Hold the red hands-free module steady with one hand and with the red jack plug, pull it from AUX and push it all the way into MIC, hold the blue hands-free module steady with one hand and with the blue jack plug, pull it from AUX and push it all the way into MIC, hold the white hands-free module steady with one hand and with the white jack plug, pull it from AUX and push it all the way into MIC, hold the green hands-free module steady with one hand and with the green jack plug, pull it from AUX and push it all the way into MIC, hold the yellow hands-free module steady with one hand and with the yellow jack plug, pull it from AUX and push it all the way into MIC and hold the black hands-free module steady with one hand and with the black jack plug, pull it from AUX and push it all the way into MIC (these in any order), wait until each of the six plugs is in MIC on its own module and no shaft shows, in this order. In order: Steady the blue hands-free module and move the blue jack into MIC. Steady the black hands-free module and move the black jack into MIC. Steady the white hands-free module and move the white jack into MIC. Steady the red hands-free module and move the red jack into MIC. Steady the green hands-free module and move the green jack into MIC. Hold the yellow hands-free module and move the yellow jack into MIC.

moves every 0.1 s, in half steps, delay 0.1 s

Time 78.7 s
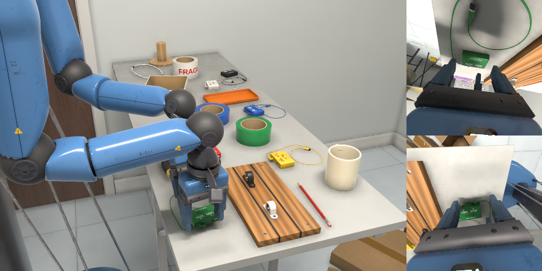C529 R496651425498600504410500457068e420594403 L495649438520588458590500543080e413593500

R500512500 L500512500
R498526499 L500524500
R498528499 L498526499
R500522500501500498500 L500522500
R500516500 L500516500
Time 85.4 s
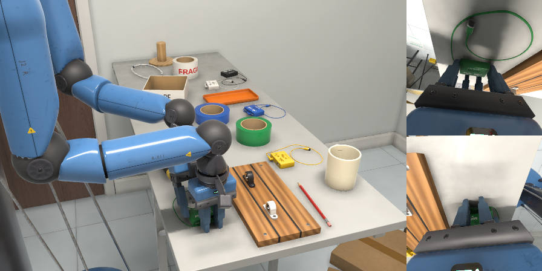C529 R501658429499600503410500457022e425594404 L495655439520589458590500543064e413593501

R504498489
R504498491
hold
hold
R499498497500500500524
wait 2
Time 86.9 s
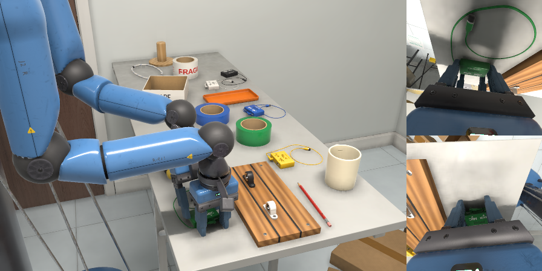C529 R502657427498600505410500457046e426594404 L495655438520588458590500543064e414593500

R497482497
R495476496
R497474497
R499476497
R499486497
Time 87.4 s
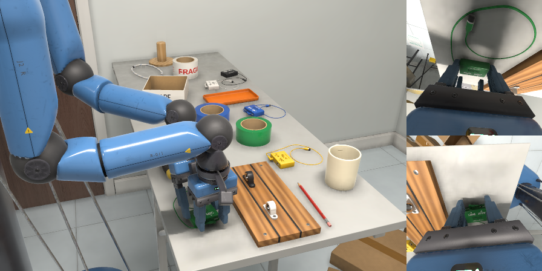C529 R501652426498600505410500457046e424594404 L495655438520588458590500543064e414593500

R498496499
hold
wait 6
R500500500500498500534 L500500500500500500516
hold
hold
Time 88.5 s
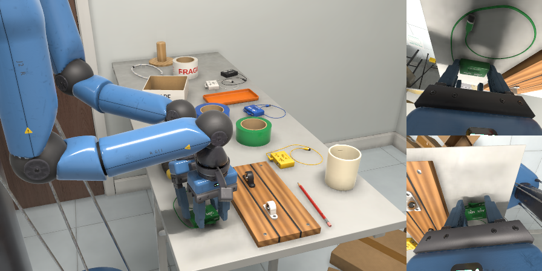C529 R501651426498600505410500456046e424594404 L495655438520588458590500543064e414593500

hold
hold
hold
hold
hold
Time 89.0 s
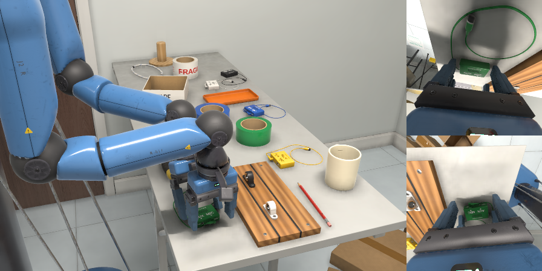C529 R501651426498600505410500456080e424594404 L495655438520588458590500543080e414593500

R500488500 L500488500
R499466502 L500466500
R502438501 L500440500
R504416501 L502416501
R517402500502494494500 L505402510504498501500
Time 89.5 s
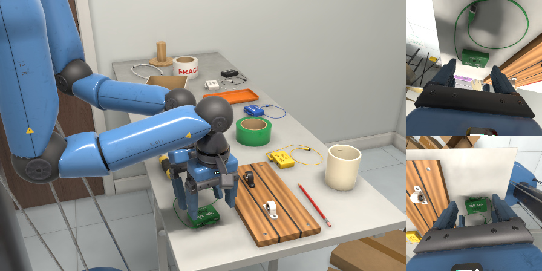C529 R501641426498600505410500456080e425594404 L496646438520588458590500543080e413593500

R538398496507486483500 L508396524507496505500
R565412497508474479500 L519412540511492511500
R590436507507458481500 L538438551518486515500
R603464521505446487500 L558464555523480518500
R607486533504438495500 L574486552527474519500
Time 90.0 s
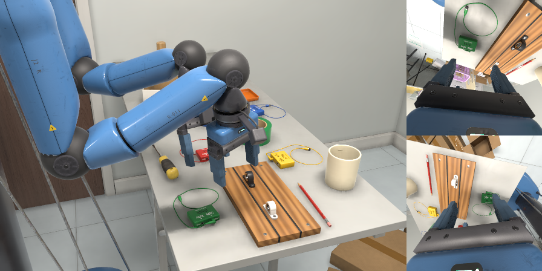C529 R517619427510599512425516436080e437594407 L501623448516594469586502551080e420591498

R597506542502436505500 L581498544527472519500
R583522545501438515500 L581500534526470516500
R559536547500446522500 L570498519523474513500
R530550544501460526500 L558496501516482508500
R506552534500474522500 L539496494509488504500
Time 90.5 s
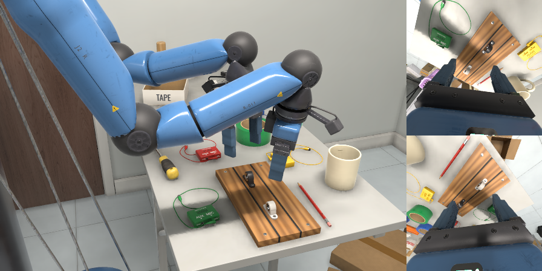C529 R539624439490598515469511406080e467586413 L522623457505600494570501571080e444580490

R499542519 L517498494504494501500
R497528507500498500500 L504498495
L501498498
R497502501500500500500
hold
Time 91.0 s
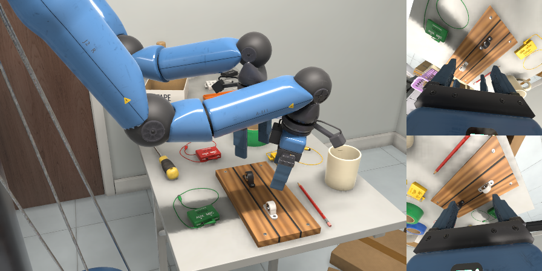C529 R539632443482597514476509403080e473583416 L526622456504600496568500574080e451575487

hold
B501499503
B504494514
B508488528
B513482541
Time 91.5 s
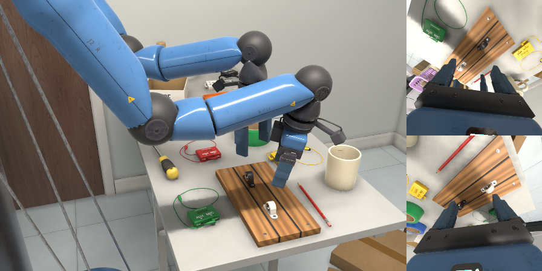C529 R541632446482597513479509403080e474583416 L527622459504600496565500576080e451575488

B517477553
B519474562
B521472569
B522471571
B522470571
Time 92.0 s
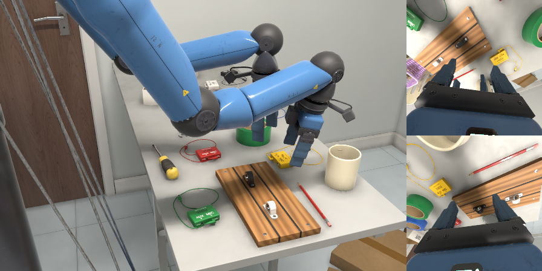C529 R553632469479597509501509400080e493583425 L537623478504600498547500588080e455575490

B521472567
B519475561
B515479551
B511484538
B507490524
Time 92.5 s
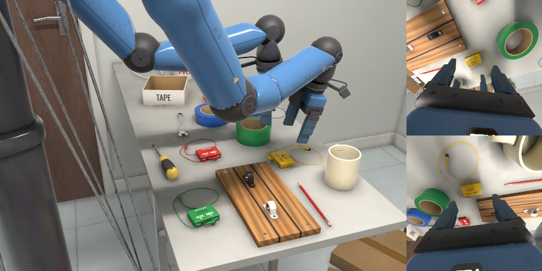C529 R559633495477597504524509403080e511583439 L541623501505600498526500597080e459575493

B503496510
hold
hold
hold
hold
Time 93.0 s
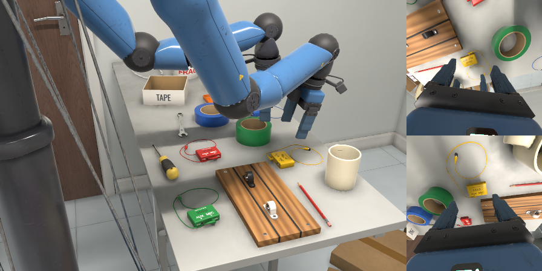C529 R559632499478597503526509404080e514583443 L541622504505600499523500597080e460575494

hold
R498520499496498505500 L499520502500500500488
R496542499490496509500 L499542504
R496558500486496514500 L499560504500498500500
R496562500485496516500 L500566504
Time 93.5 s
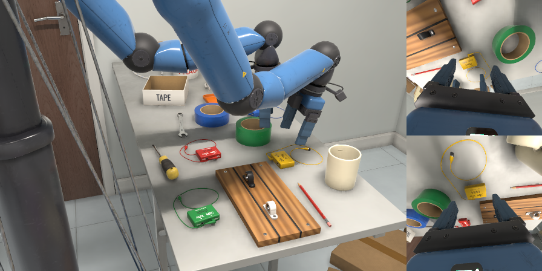C529 R559639498473596498528506404080e516582444 L541629504505600499523500597080e459575494

R496552499489496513500 L500556504
R497536497493498508500 L500536504
R499516497497498503500 L499516502
L498504499
R498498499500500500500
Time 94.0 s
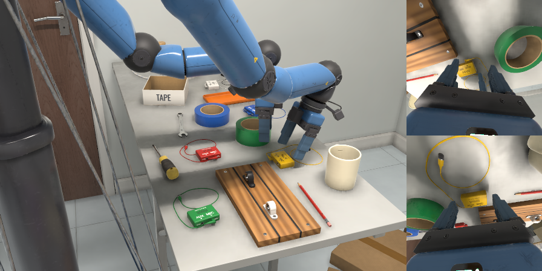C529 R558649498464593489530500405080e522575451 L541640505505600499522500598068e459575494

R498500499
hold
hold
R500512500
R500524500
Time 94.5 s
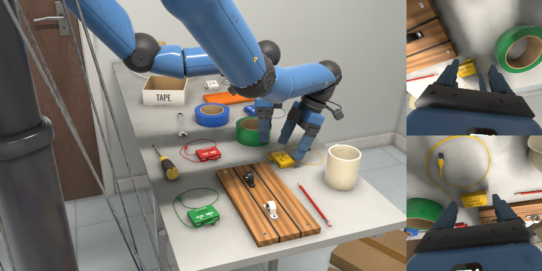C529 R558649498464593489530500405080e523575451 L541640505505600499522500598068e459575494

R500526500
R500522500
R500516500
R500510500
hold
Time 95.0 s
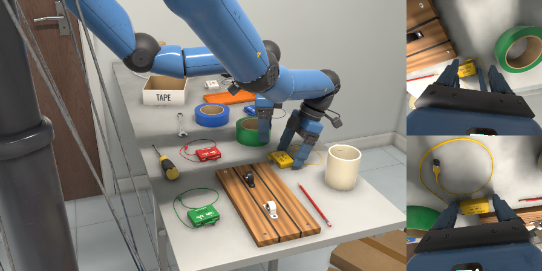C529 R558655498464593489530500405080e525573453 L541640505505600499522500598068e459575494

hold
hold
R500500500498500499460
R500500500498500499460
R499498502500500500460
hold
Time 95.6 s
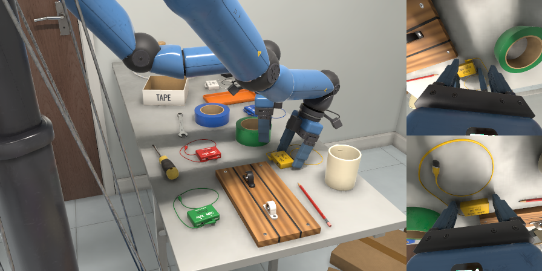C529 R558656498464593488530499405080e525572454 L541640505505600499522500598068e459575494

R500500500500500500460
R500500500500500500490
R500500500500500500490
R498500499500500500490
hold
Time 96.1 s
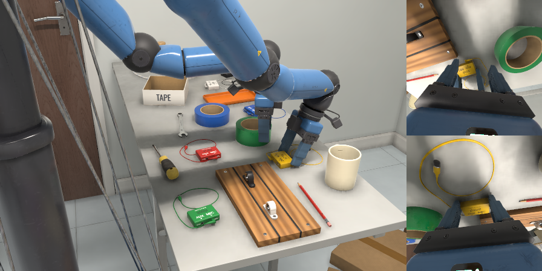C529 R558656498464593488530500405064e525572454 L541640505505600499522500598068e459575494

hold
R500500500
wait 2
R500486500 L501500498
R500468500500502500500 L503500499
R499454497500506500500 L505498498
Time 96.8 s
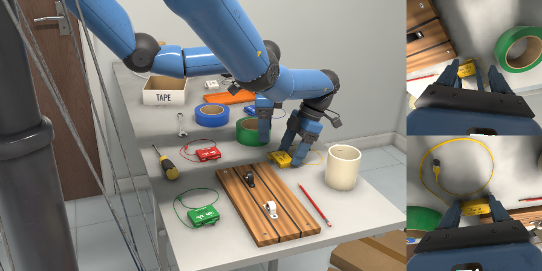C529 R558655498464593488530500405064e524573453 L541640505505600499522500598068e459575494

R500448496500512500500 L507498498
R500462496500524500500 L507498498
R500482494499536502500 L505500498
R499494491499540502500 L505500498
R500498494500540500500 L507500498
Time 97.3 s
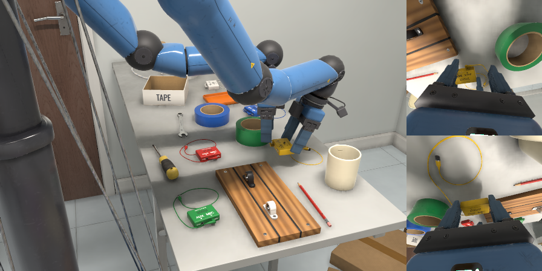C529 R558645497463593495512500401064e521578447 L543640504505600499522500598068e461574494

R500500494500536500500
R500500496500530500500 L504500500
R497500497500522500500 L504500500
R499498497500514500500 L504498500
R501500498500508500500
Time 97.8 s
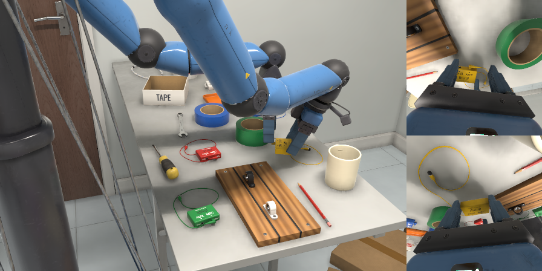C529 R558645496463593507481500402064e518582442 L544640504505600499522500598068e463572494

R500500500
hold
hold
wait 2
L500512500
L500524500
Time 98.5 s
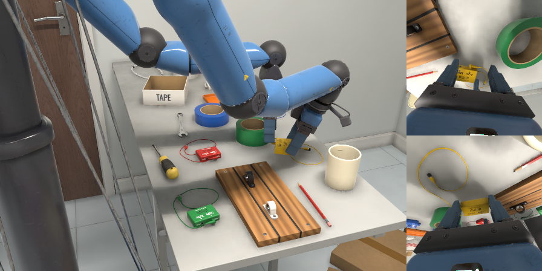C529 R558645496464593508478500403064e517582441 L545640504505600499522500598068e463572494

L500526500
L500522500
L500516500
L500510500
hold
